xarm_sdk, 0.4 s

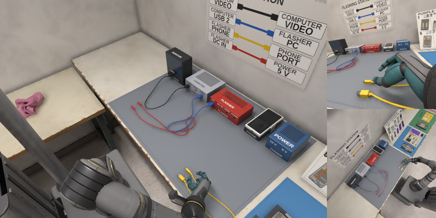R 333 -160 58, 22 81 -55, 98 -17 14, 11, tips 13 23 104, 13 57 104, 5 36 62. Base. Camera 82 -457 796, 35 62 -70, 81 -58 -11
arm.set_servo_cartesian([333.0, -159.8, 58.4, 165.9, -55.7, 91.9])
arm.set_gripper_position(111)
arm.move_thumb(13.1, 23.5, 103.9)
arm.move_index(13.4, 56.8, 104.5)
arm.move_middle(5.2, 36.4, 61.8)
base.move(0.0, 0.0, 0.0)

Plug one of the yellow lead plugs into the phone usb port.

arm.set_servo_cartesian([336.7, -157.8, 40.1, 165.3, -55.3, 94.3])
arm.set_gripper_position(39)
arm.move_thumb(13.3, 30.7, 102.7)
arm.move_index(13.4, 50.7, 103.2)
arm.move_middle(5.2, 37.4, 61.7)
